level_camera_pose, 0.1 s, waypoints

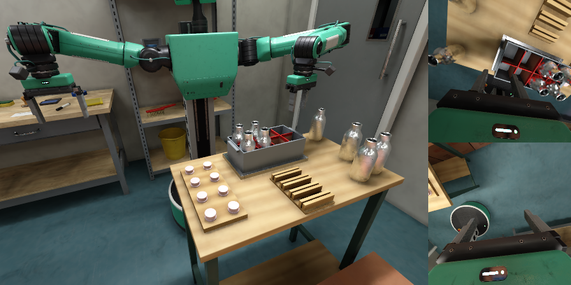R -469 209 584, 0 100 0, -96 0 -28, 110. L 312 265 754, 0 100 -1, -86 -1 -52, 52. Base. Camera 466, -2 48 88, 100 4 0
R383552396500600500404500472110 L578566439500600499414499448052 B500500500

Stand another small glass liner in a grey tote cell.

L590567447501600500414500448052
